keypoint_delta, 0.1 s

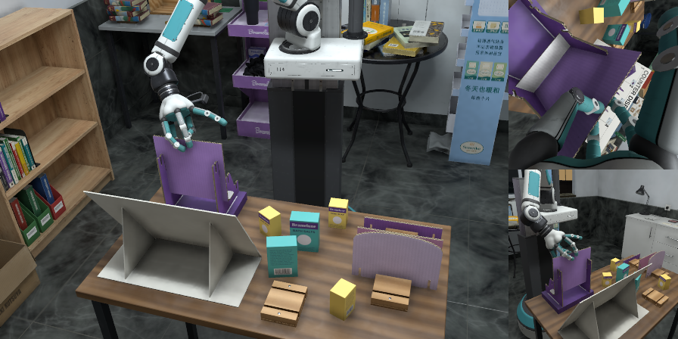R -236 771 1349, 35 72 -60, -46 -43 -78, 28, tips 0 14 126, 110 -36 130, 13 23 150, -14 21 149, -35 -11 147. Base. Camera 1035, -3 54 84, 100 6 0

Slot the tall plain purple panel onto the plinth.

R500521500493494489507507513t500509489i501500499m496490496r504490496l499500500 B500500500
